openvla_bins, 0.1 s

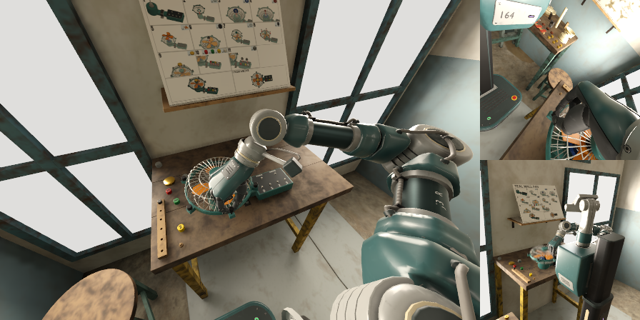R -24 122 411, 1 75 66, -85 36 -39, 2, tips 15 35 124, 16 58 125, 7 45 63, -10 43 56, -22 42 51. Base. Head -21 43. Camera 498, -2 -75 -66

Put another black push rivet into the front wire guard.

127 127 128 128 128 128 0 128 128 128 128 128 128 128 128 128 128 128 128 128 128 128 128 128 128 128 128
